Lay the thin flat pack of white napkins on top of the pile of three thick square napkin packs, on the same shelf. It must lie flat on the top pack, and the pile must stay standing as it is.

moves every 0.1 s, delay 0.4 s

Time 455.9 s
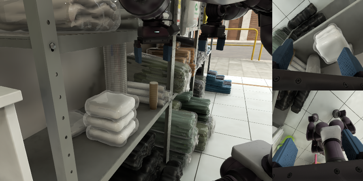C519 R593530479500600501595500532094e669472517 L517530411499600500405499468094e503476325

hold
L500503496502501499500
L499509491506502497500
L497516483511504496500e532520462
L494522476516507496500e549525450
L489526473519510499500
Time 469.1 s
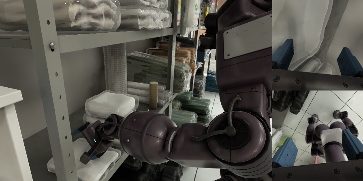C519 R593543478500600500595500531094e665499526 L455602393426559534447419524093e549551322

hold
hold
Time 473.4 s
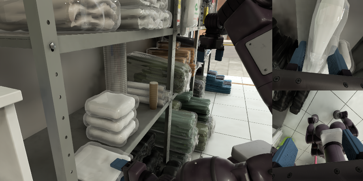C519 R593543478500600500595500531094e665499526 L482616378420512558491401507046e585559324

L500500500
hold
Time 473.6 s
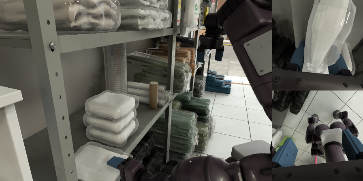C519 R593543478500600500595500531094e665499526 L480616380420512559491401507046e583560325

hold
hold
hold
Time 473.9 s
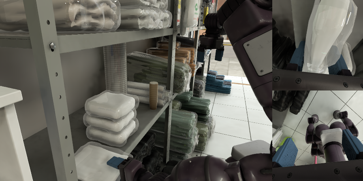C519 R593543478500600500595500531094e665499526 L480616380420512558491401507046e583560325

hold
hold
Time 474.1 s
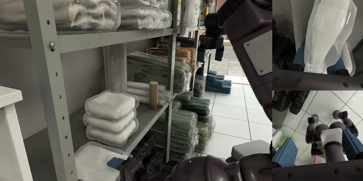C519 R593543478500600500595500531094e665499526 L480616380420512558491401507033e583560325

L500500500500500499494
L500498500500500500500
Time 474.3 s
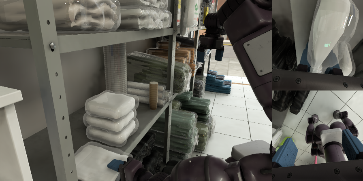C519 R593543478500600500595500531094e665499526 L480616380420511558491401507023e583560325

L499490500501500502500
L498480500503500504500
L494468500504501506500
L491458501505501507500
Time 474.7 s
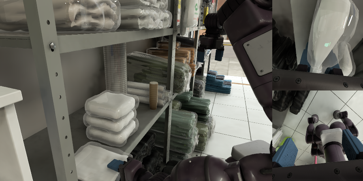C519 R593543478500600500595500531094e665499526 L480616380420512558490401507023e583560325

L488451501506501507500e498489489
L488448501505501507500
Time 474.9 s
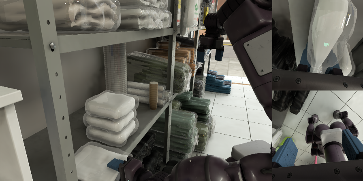C519 R593543478500600500595500531094e665499526 L480614380420511558491401506023e583560325

L488446501505501507500
L489446501504501507500
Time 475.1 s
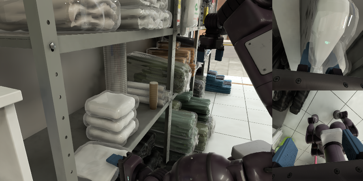C519 R593543478500600500595500531094e665499526 L479608380420506559495400504023e584558323

L492446501504500506500
L494447499504500504500
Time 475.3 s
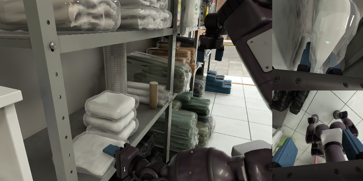C519 R593543478500600500595500531094e665499526 L476597380420500560500400499023e584556321

L497451499503500504500e500486488
L498456499502500504500
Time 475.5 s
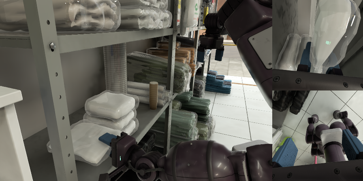C519 R593543478500600500595500531094e665499526 L474586381420494560505400496023e583554319

L500466499
L501476499501500501500
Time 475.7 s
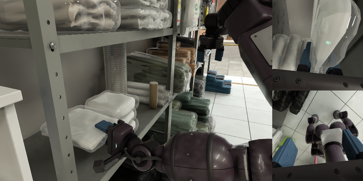C519 R593543478500600500595500531094e665499526 L472574381421489560509401493023e583552317

L501487499
L500496500
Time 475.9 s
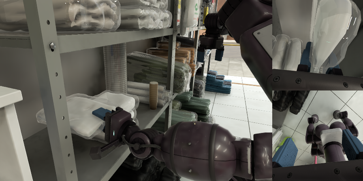C519 R593543478500600500595500531094e665499526 L471564381421486560511401491023e583549315

hold
hold
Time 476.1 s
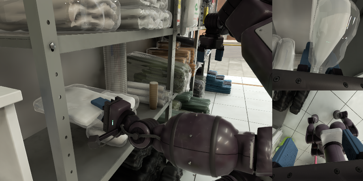C519 R593543478500600500595500531094e665499526 L471556381422484560513401490023e584547313

hold
hold
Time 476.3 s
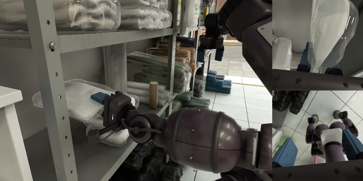C519 R593543478500600500595500531094e665499526 L471553380422483560513401490023e584546313

hold
hold
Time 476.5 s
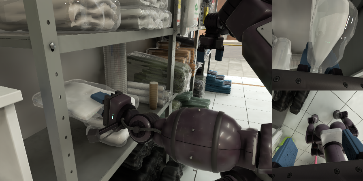C519 R593543478500600500595500531094e665499526 L471553380422483560513401490023e584546313

hold
L500500500500501501500
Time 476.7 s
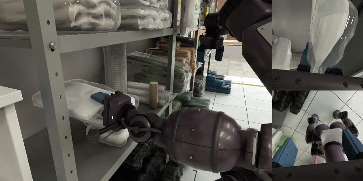C519 R593543478500600500595500531094e665499526 L471553380422483560513401490023e584546313

hold
hold
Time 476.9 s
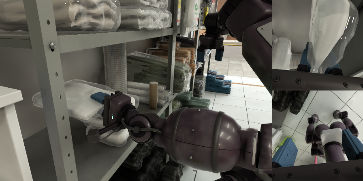C519 R593543478500600500595500531094e665499526 L471553380422483560513401490023e584546313

hold
hold
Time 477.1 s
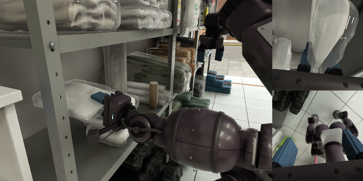C519 R593543478500600500595500531094e665499526 L471553380422483560513401490023e584546313

hold
hold
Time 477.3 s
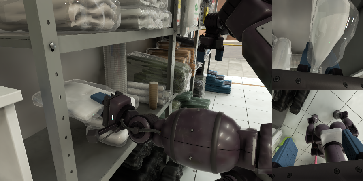C519 R593543478500600500595500531094e665499526 L471553380422483560514402490023e583546312

hold
hold
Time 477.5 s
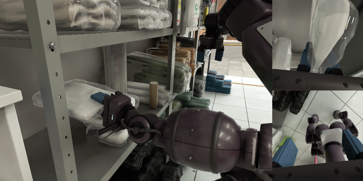C519 R593543478500600500595500531094e665499526 L471553380422483560514402490023e583546312

hold
hold
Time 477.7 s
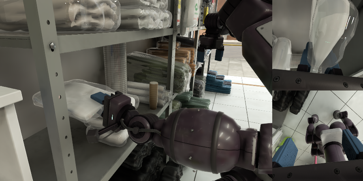C519 R593543478500600500595500531094e665499526 L471553380422483560514402490023e583546312

hold
hold
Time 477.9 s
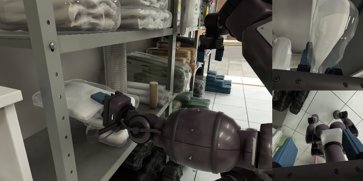C519 R593543478500600500595500531094e665499526 L471553380422483560514402490023e583546312

hold
hold
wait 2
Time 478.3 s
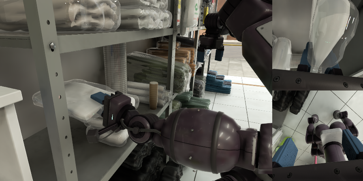C519 R593543478500600500595500531094e665499526 L471553380422483560514402490023e583546312

hold
hold
hold
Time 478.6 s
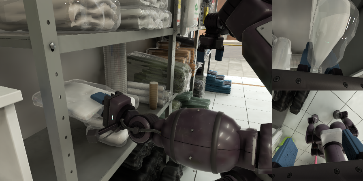C519 R593543478500600500595500531094e665499526 L471553380422483560514402490023e583546312

hold
hold
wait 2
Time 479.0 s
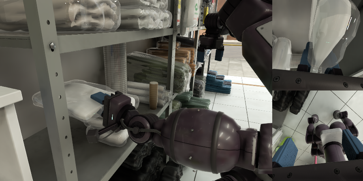C519 R593543478500600500595500531094e665499526 L471553380422483560514402490023e583546312

hold
hold
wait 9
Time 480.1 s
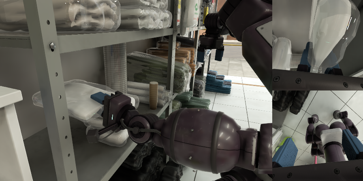C519 R593543478500600500595500531094e665499526 L471553380422483560514402490023e583546312

hold
hold
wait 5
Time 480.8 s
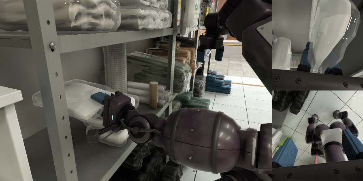C519 R593543478500600500595500531094e665499526 L471553380422483560514402490023e583546312

hold
hold
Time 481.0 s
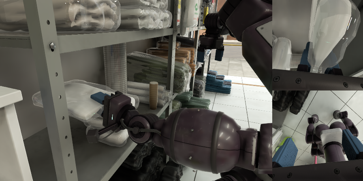C519 R593543478500600500595500531094e665499526 L471553380422483560514402490023e583546312

hold
hold
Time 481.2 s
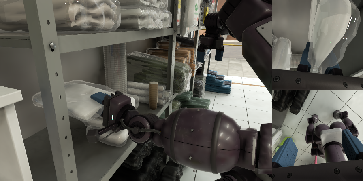C519 R593543478500600500595500531094e665499526 L471553380422483560514402490023e583546312

hold
hold
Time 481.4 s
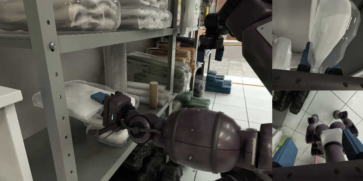C519 R593543478500600500595500531094e665499526 L471553380422483560514402490023e583546312

hold
hold
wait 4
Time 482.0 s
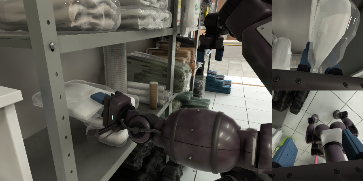C519 R593543478500600500595500531094e665499526 L471553380422483560514402490023e583546312

hold
hold
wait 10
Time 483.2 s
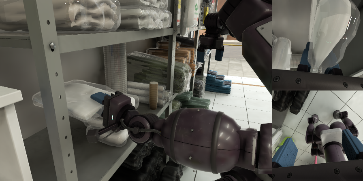C519 R593543478500600500595500531094e665499526 L471553380422483560514402490023e583546312

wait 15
Le500499499
Le497495496
Le495491493
Le493489492
Le494489492
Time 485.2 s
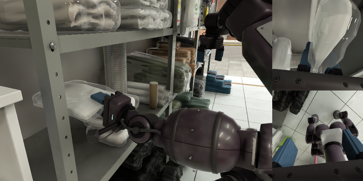C519 R593543478500600500595500531094e665499526 L471553380422483560514402490023e583546312

Le491488492
Le491485490
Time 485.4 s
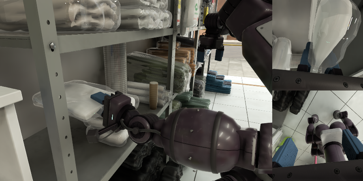C519 R593543479500600500595500531094e665499526 L471553381422483560514402490023e583545312

Le489484490
Le488484491
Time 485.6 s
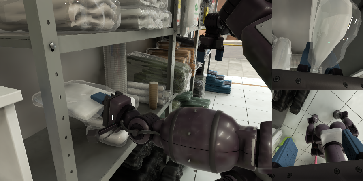C519 R593543478500600500595500531094e665499526 L471553380422483560514402490023e581542310

Le485482491
Le485480490
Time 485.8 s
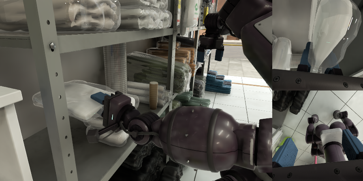C519 R593543478500600500595500531094e665499526 L471553380422483560514402490023e580540308

Le483479491
L500499499e482477491
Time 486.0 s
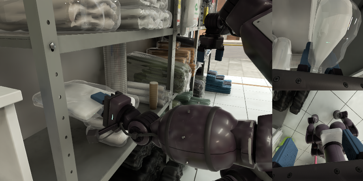C519 R593543478500600500595500531094e665499526 L471553380422483560514402490023e577537306

L500499500501499500500e479476492
L500500500e477475493
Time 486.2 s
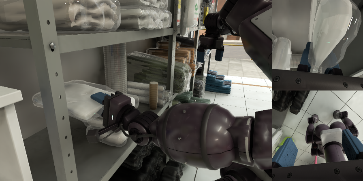C519 R593543478500600500595500531094e665499526 L471553381422483561514402490023e574533304

L500500500500500500500e476474495
Le474472496
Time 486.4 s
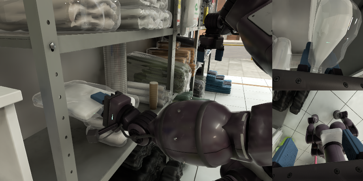C519 R593543478500600500595500531094e665499526 L471553381422483561514402490023e571528302

Le473473498
Le472474500
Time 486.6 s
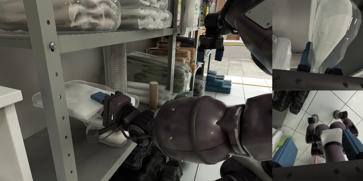C519 R593543479500600500595500531094e665499526 L471552381422482560514402489023e567523301

L500500499e471473502
Le470473505
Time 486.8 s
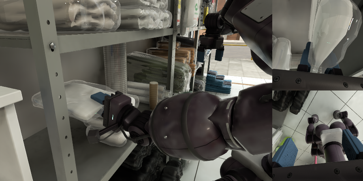C519 R593543478500600500595500531094e665499526 L471553380422482560514402489023e561518299

L499500500e469474507
Le469475509
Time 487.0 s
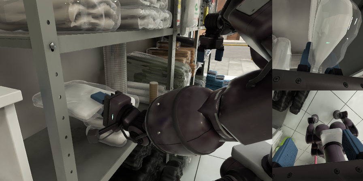C519 R593543479500600500595500531094e665499526 L471552381422482560514402489023e556512299

Le469476511
Le469477514
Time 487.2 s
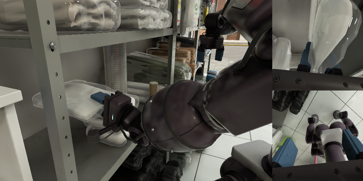C519 R593543478500600500595500531094e665499526 L472552380422482560514402489023e549506299

L500500500e469478516
L501500501e473483516
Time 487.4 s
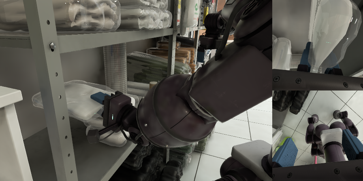C519 R593543479500600500595500531094e665499526 L471553381422483560514402489023e543500301

L503500509500500500500e488497507
L507500519e497507502
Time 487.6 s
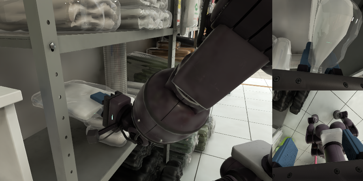C519 R593543478500600500595500531094e665499526 L471552380422482560514402489023e536495303

L512500530500501500500
L516500540499503499500
